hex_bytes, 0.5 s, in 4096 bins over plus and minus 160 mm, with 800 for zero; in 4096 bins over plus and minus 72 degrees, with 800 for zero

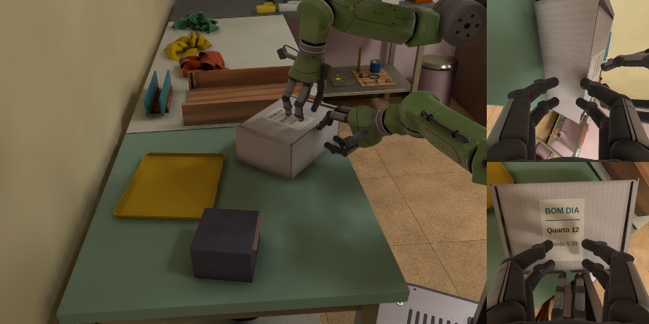R 121 485 993, -12 99 10, 62 0 78, 43, tips 18 -30 147, 18 29 147, -18 31 147, -18 -30 147. L 187 533 946, -59 49 64, -39 -87 31, 32, tips 18 27 147, 18 -22 147, -18 -22 147, -18 22 147. Base. Camera 615, -3 54 84, 100 5 0

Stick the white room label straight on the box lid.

8EEACF47B8008008008ED8007ED80080080C8008007E8802800800800968A015F78008008008E28008097F88007A37F68007AE7FB8008567F6800800800
